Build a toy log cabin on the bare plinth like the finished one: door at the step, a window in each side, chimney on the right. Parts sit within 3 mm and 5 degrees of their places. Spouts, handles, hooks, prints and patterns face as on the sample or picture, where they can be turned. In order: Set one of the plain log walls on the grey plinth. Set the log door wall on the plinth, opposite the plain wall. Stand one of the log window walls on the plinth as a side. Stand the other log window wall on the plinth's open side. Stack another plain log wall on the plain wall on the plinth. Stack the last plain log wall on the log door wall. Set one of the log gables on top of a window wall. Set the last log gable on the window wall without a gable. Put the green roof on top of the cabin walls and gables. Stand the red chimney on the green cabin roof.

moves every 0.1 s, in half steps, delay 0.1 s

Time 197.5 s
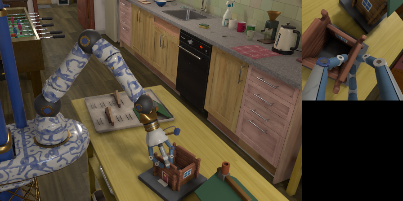C528 R522695483538586467429504430024t500478646i516510645m484510646e443592540

R493446513502498502500m498501501
R485436538503490507500
R475446564504482511500
R466470585505476513500i501500500
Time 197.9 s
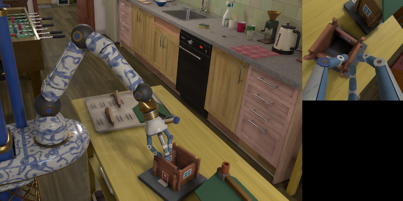C528 R520684489537588470433503426027t500478647i518511646m481511647e436588542

R461486598505474515500
R458494601506472518500
R458500603507470516500
R460502602509470514500
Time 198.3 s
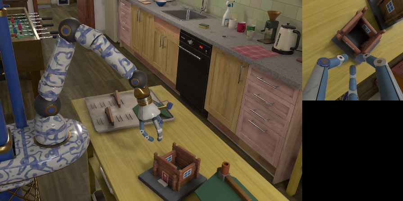C528 R511681510532593480449500414028t500478647i519511646m481511647e424582544

R460504602509470514500
R458506603509470514500
R458506603509468512500
R460508604509468512500
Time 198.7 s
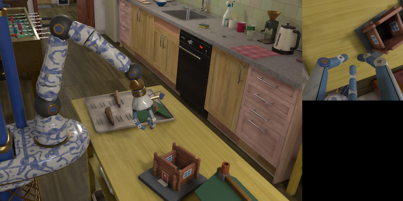C528 R502682533526596492469501405028t500478647i519511646m481511647e416580543

R460510602510470510500
R460510604512468511500
R458510603512468509500
R458510603512468509500
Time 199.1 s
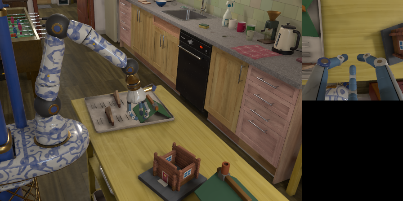C528 R493684556519598505492506401028t500478647i519511646m481511647e413579543

R458510601513470507500
R460512602513470505500
R460512602515468506500
R460512602515468506500
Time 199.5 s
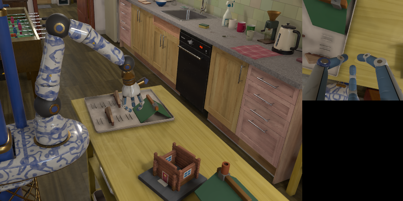C528 R484686578513598516514515402028t500478647i519511646m481511647e412579545

R460512602516470504500
R460512602516470504500
R460512602516470502500
R460514604516470500500
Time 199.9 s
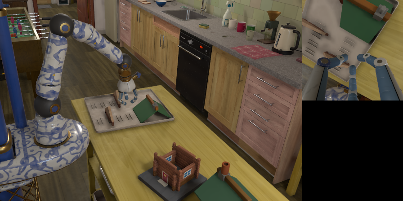C528 R475688601504596528536525410028t500478647i519511646m481511647e414580550

R460514604516470500500
R460514602518470500500
R460514602519470498500
R460514602519472496500
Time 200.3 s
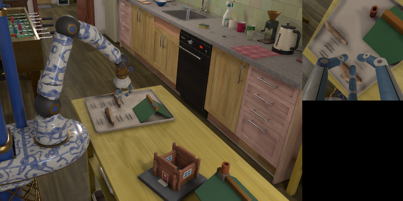C528 R467691623497592540555535424028t500478647i519511646m481511647e417583557

R461514600519472496500
R461516598519472496500
R468518585517478498500
R476520562513484499500
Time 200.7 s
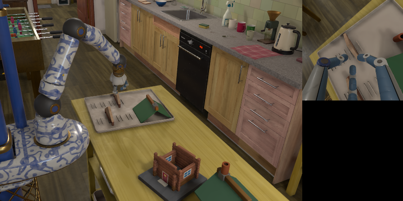C528 R458695645490586549570541442028t500478647i519511646m481511647e422588565

R485516538511490498500
hold
hold
R500500500
